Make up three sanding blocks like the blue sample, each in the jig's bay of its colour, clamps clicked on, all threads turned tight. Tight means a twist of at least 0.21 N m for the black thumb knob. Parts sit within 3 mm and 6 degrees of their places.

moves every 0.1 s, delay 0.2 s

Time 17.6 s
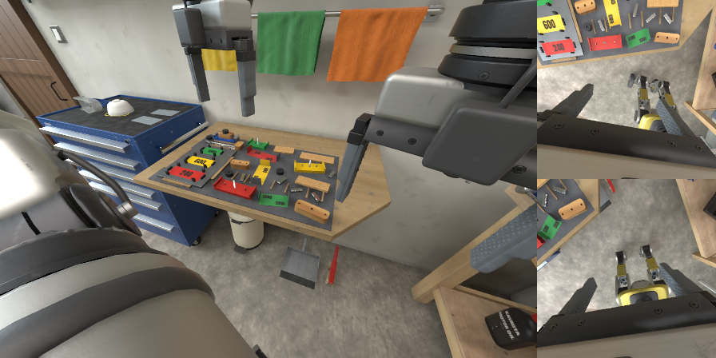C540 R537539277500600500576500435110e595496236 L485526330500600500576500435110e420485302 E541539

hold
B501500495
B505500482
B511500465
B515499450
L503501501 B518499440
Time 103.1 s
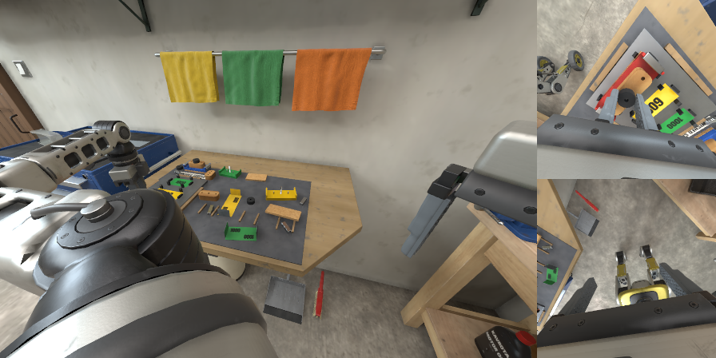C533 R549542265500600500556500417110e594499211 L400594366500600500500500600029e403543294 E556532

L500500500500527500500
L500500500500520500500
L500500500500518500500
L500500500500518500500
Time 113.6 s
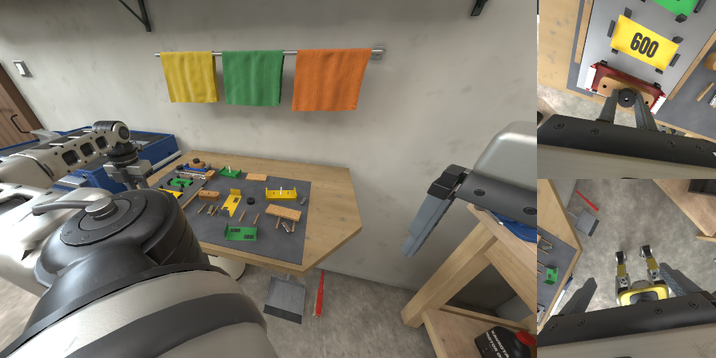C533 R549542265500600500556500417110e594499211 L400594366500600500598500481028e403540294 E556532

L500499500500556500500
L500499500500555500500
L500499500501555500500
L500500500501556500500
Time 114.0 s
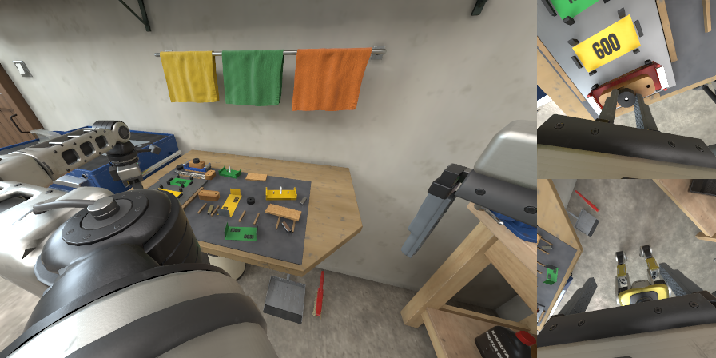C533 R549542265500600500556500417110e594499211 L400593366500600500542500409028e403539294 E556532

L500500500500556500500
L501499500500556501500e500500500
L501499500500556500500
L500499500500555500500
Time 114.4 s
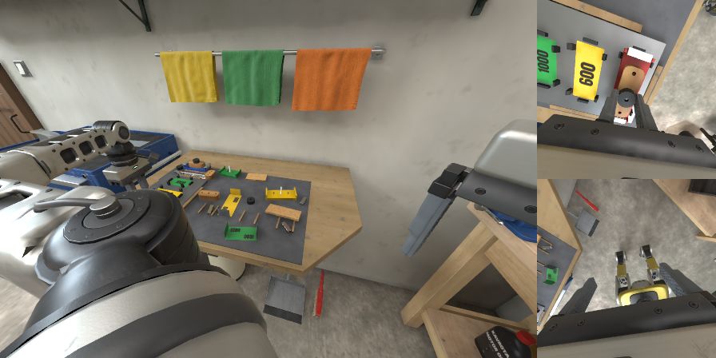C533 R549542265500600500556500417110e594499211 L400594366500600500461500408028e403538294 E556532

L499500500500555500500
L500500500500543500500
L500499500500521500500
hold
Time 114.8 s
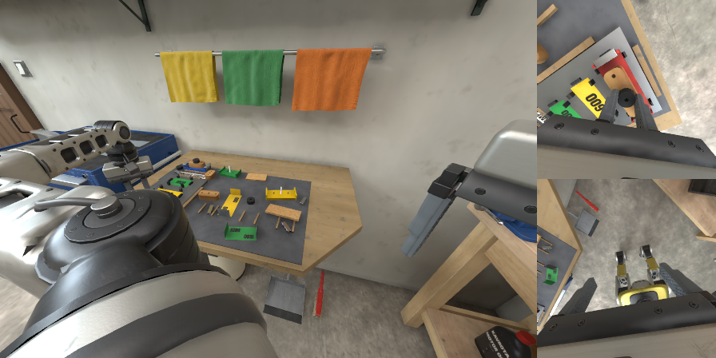C533 R549542265500600500556500417110e594499211 L400594366500600500410500457028e403538294 E556532

hold
hold
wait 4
L500499500500500500510
hold
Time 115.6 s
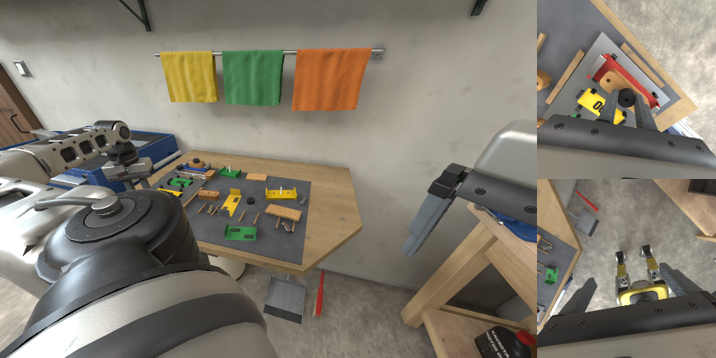C533 R549542265500600500556500417110e594499211 L400594366500600500403500474028e403537294 E556532

hold
hold
L500500500500488500500
L500500500500466500500e500503498
L500500500500450500500
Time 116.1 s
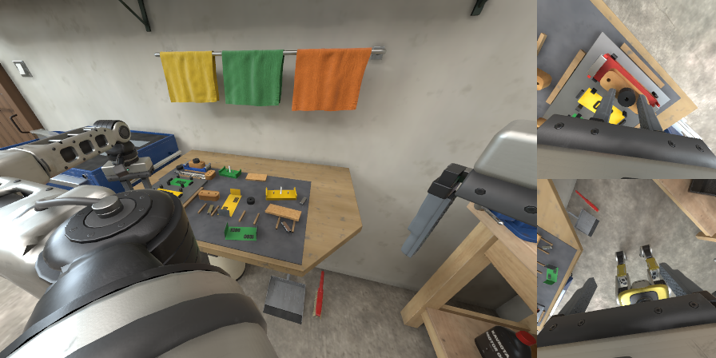C533 R549542265500600500556500417110e594499211 L400593366500600500403500474038e403537294 E556532

L500500500500445500500
L500499500500444500500e500502498
L500500500500445500500
L500500500500445500500
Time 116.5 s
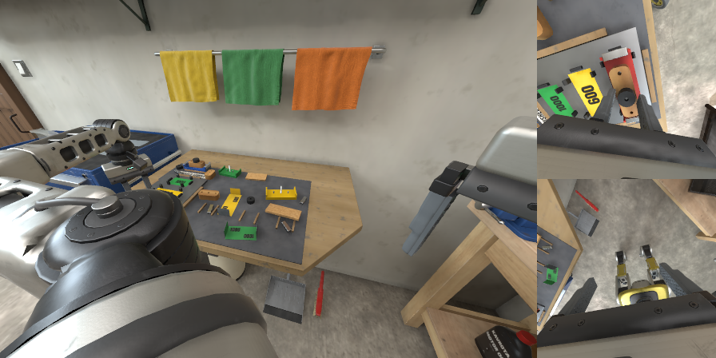C533 R549541266500600500556500417110e594499211 L400593366500600500447500415038e403538294 E556532

L500500500500444500500
L500500500500444500500e501504499
L500500500500444500500
L500501500500445500500
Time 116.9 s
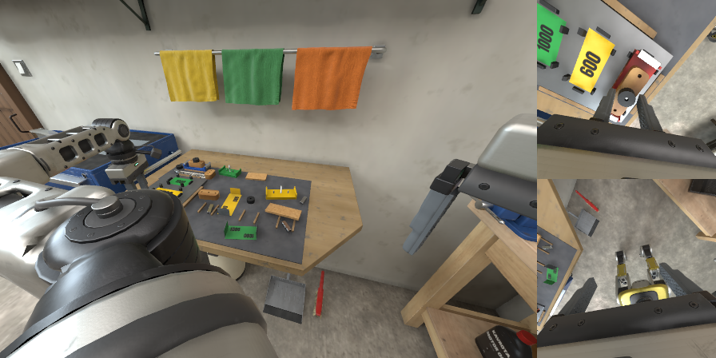C533 R549541266500600500556500417110e594499211 L400592366500600500517500401038e403537294 E556532

L500501499500445500500
L500499500500444500500
L500500500500444500500
L500500500500445500500e500505501
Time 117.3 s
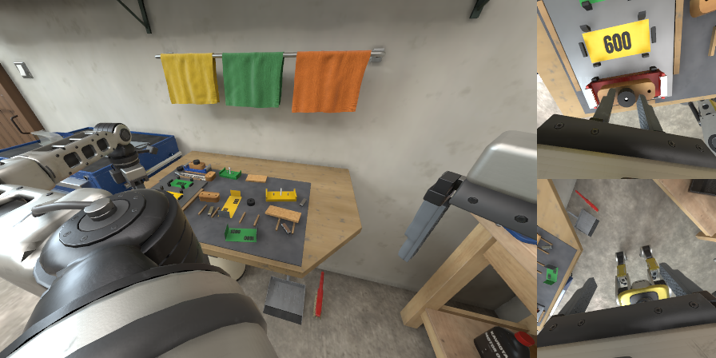C533 R549543265500600500556500417110e595500211 L400595366500600500584500446038e403541294 E556532

L500500500500445500500
L500500500500444500500
L500499500500444500500
L500500500500444500500
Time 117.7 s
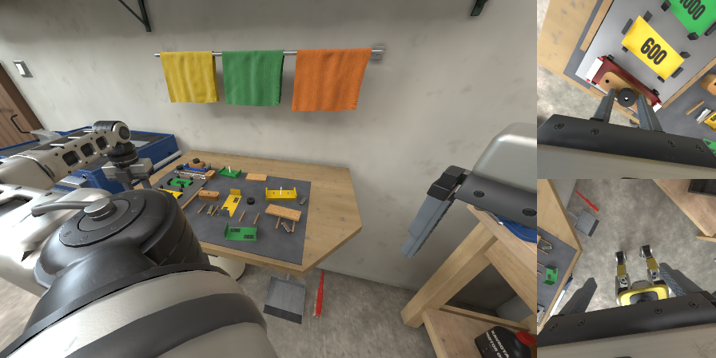C533 R549542265500600500556500417110e594499211 L400593366500600500593500536038e403541294 E556532

L500500500500445500500
L500500500500445500500e501507500
L500500500501444500500
L500500500501444500500
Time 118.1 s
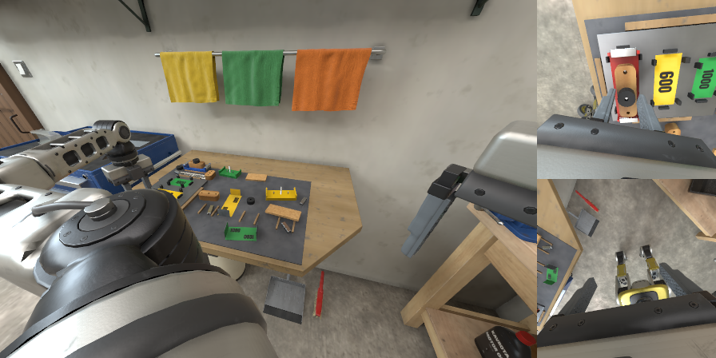C533 R549542265500600500556500417110e594499211 L400593366500600500545500589038e403541294 E556532

L500500500500445500500
L500500501500445500500
L500500500500444500500
L500500500500456500500
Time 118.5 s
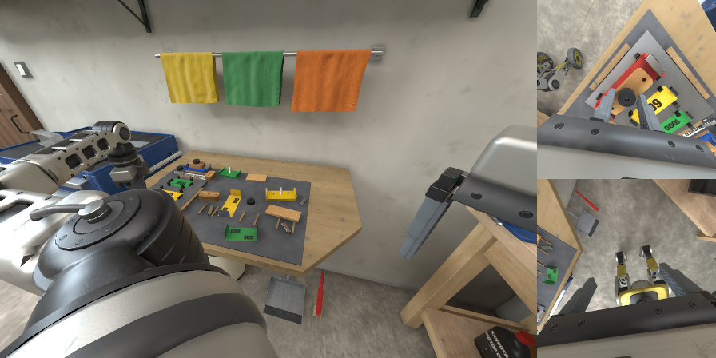C533 R549542266500600500556500417110e595499211 L400594366499600500465500594038e403544294 E556532

L500500500500479500500
hold
hold
hold
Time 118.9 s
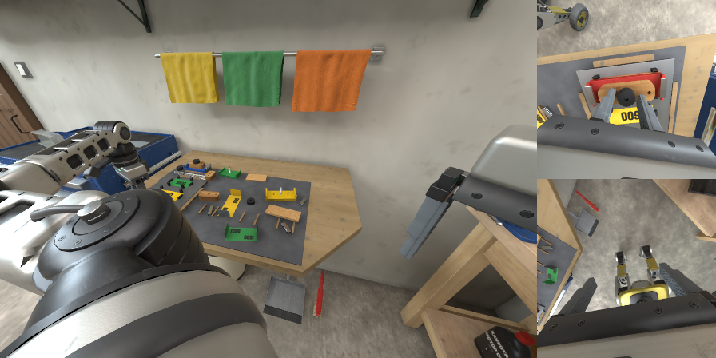C533 R549542265500600500556500417110e595499211 L400594366499600500418500557038e404545294 E556532

hold
L500500500501500500485
hold
hold
hold
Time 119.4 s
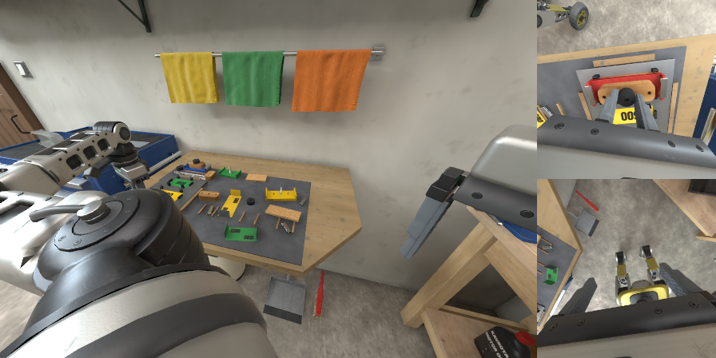C533 R549542266500600500556500417110e595499211 L400594366499600501418499557029e403545294 E556532

L500500500500512500493
L500500500500535500504
L500500500500550500500e500500500
L500500500500555500500
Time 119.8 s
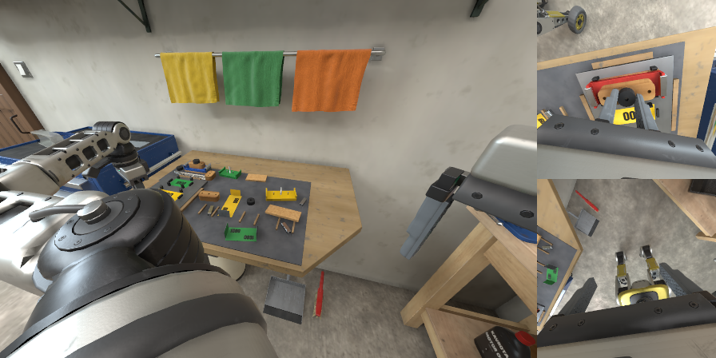C533 R549542265500600500556500417110e595499211 L400594366500600501433499575029e403544294 E556532

L500500500500556500500
L500500500500556500500
L500500500500555500500
L500500500500555500500
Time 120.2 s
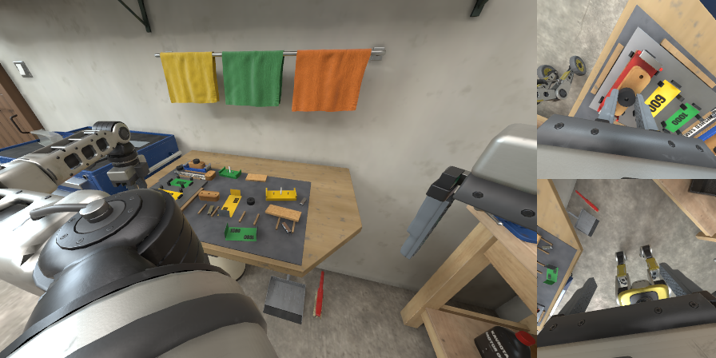C533 R549542265500600500556500417110e595499211 L400594366500600501510499599029e403543294 E556532

L500500500500556500500e500500502
L500500500500556501500
L500500500500556501500
L500500500500556500500
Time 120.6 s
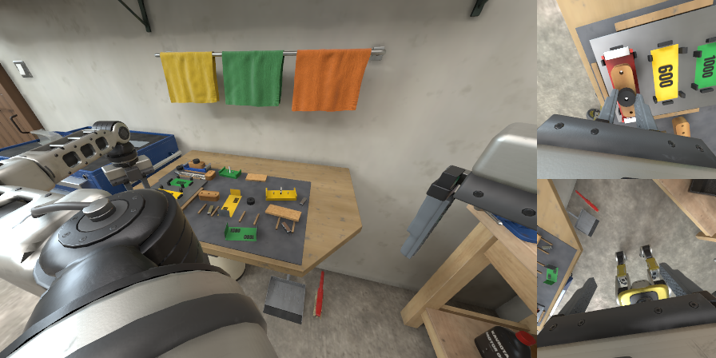C533 R549542265500600500556500417110e594499211 L400594366500600501574500568029e403542294 E556532

L500500500500555500500
L500500500500555501500
L500500500500556501500e500500501
L500500500500556500500
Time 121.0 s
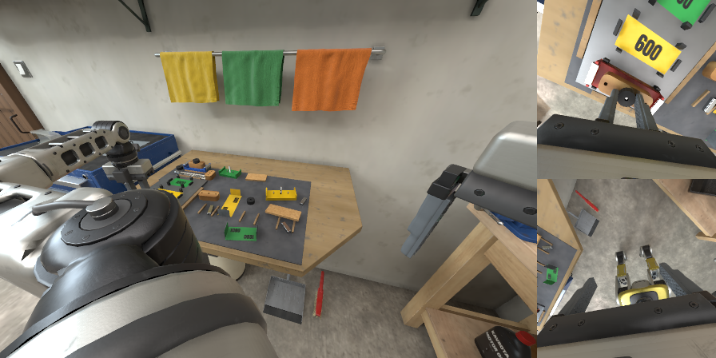C533 R549542266500600500556500417110e594499211 L400594366500600501598500481029e403540294 E556532

L500500500500556500500
L500499500500556501500
L500499500500556501500
L500500500500555500500
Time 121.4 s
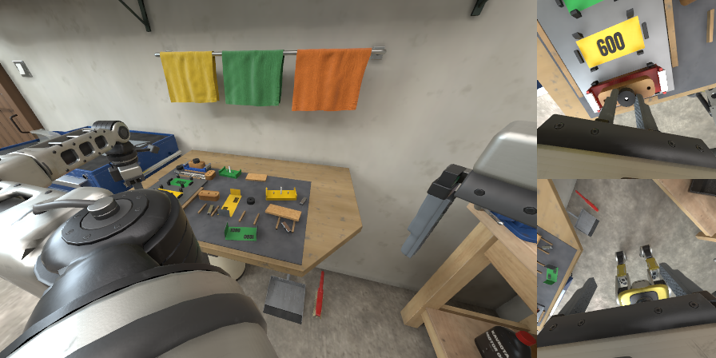C533 R549542265500600500556500417110e594499211 L400594366500600500560500420029e403540294 E556532

L500500500500555500500e500501499
L500500500500556500500
L500499500500556500500
L500499500500556500500
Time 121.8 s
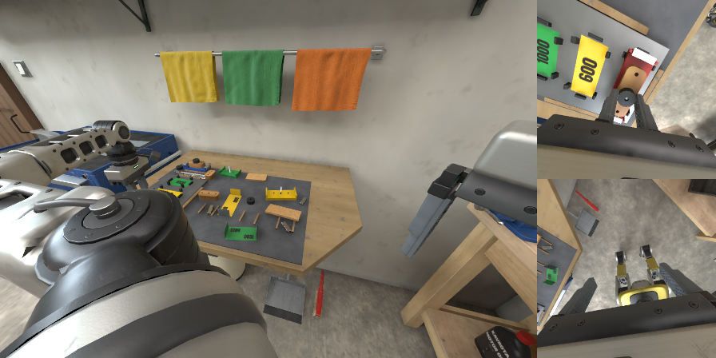C533 R549542265500600500556500417110e594499211 L400593366500600500481500402029e403538294 E556532

L500499500501556500500
L500499500501555500500
L500499500500543500500e500501499
L500500500500521500500
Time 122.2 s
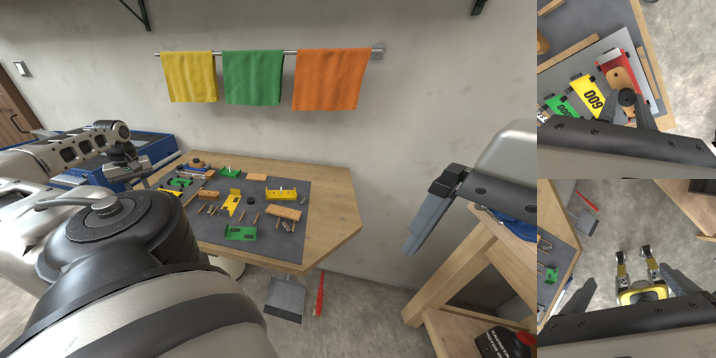C533 R549541265500600500556500417110e594499211 L400593366500600500410500457029e403537294 E556532

hold
L500499500
L500499500500500500500
L500499500500500500510
L500499500500500500509
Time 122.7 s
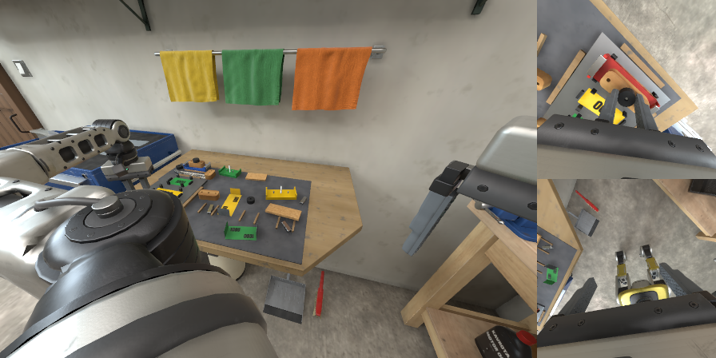C533 R549541266500600500556500417110e594499211 L400593366500600500403500474029e403537294 E556532

hold
hold
L500501500500488500500
L500501500500466500500
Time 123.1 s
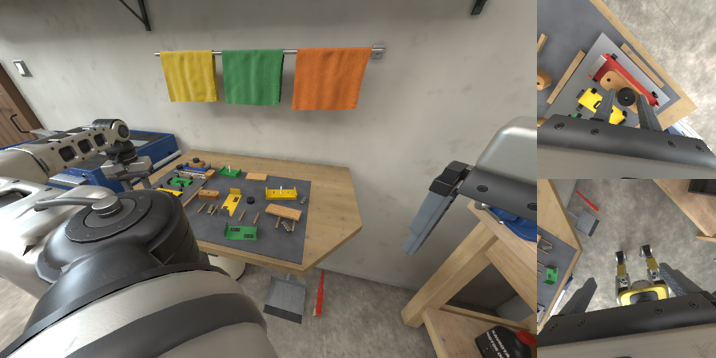C533 R549541266500600500556500417110e594499211 L400593366500600500403500474038e403537294 E556532

L500500500500450500500
Re501500500 L500500500500445500500e500503500
L500500500500444500500
L500500500500444500500
